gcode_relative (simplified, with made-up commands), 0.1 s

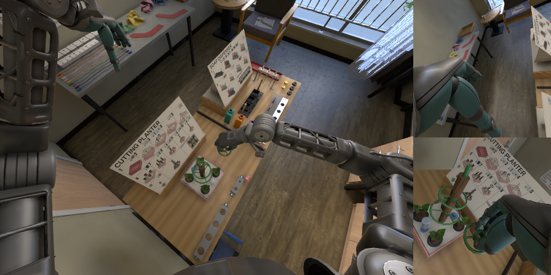R 413 -130 292, 0 -1 -100, 28 96 -1, 15, tips 15 31 124, 24 61 125, 6 61 125, -10 42 56. L 680 185 600, 0 0 -100, -98 18 0, 96, tips 15 12 123, 21 -106 124, 4 -106 125, -13 -107 122. Base. Head -10 66. Camera 219 -10 894, 40 -7 -91, -17 -99 0

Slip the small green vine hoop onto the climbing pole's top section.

T1 G91 G1 X-8.5 Y15.3 Z16.5 A0.2 B0.1 C0.2 S0.5
